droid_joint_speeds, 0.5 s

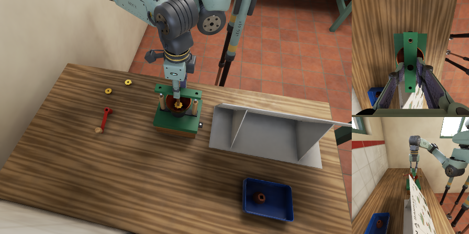R joints 77 111 -64 119 122 -100 -38, 580 -61 232, 0 0 -100, -100 2 0, 28. Torso joints 614. Base. Camera 932 11 725, -45 -11 -89, -19 98 -2

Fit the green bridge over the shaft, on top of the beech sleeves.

[0.00, -0.03, -0.03, 0.04, -0.04, 0.02, 0.01, 0.83, 0.000, 0.000, 0.000, 0.000]
